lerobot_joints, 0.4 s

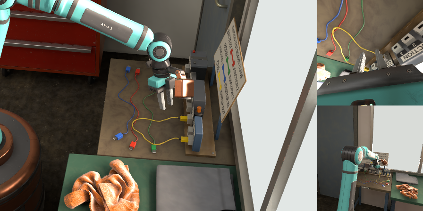R joints 3 11 101 -12 56 45, 791 -80 89, 21 -18 -96, 68 74 1, 30. Camera 672 -1550 1312, 5 77 -64, 99 2 10
{"j1.pos": 3.3, "j2.pos": 10.6, "j3.pos": 100.6, "j4.pos": -11.8, "j5.pos": 56.3, "j6.pos": 44.8, "grip.pos": 27}

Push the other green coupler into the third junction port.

{"j1.pos": 11.2, "j2.pos": 11.1, "j3.pos": 100.2, "j4.pos": -14.4, "j5.pos": 59.1, "j6.pos": 56.8, "grip.pos": 27}
